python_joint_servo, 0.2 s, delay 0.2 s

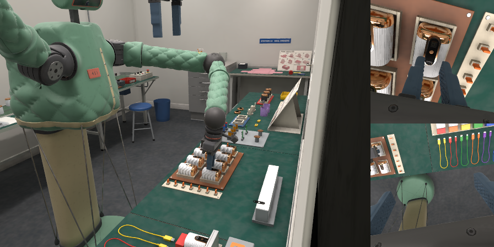R joints -19 132 31 105 129 -85 32, 676 -401 615, 0 0 -100, 0 -100 0, 110. L joints 83 20 -105 98 -94 75 -106, 698 -71 79, -9 0 -100, -8 -100 0, 22. Torso joints 737. Camera 958 -1064 624, -33 89 -33, 94 34 -3
right.servo_j([-0.329, 2.297, 0.536, 1.836, 2.249, -1.481, 0.552])
right.gripper.move(0.110)
left.servo_j([1.454, 0.351, -1.831, 1.708, -1.643, 1.307, -1.853])
left.gripper.move(0.022)
torso.move(0.737)

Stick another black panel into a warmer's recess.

right.servo_j([-0.332, 2.298, 0.536, 1.835, 2.248, -1.479, 0.552])
left.servo_j([1.454, 0.334, -1.863, 1.728, -1.744, 1.257, -1.785])
torso.move(0.738)
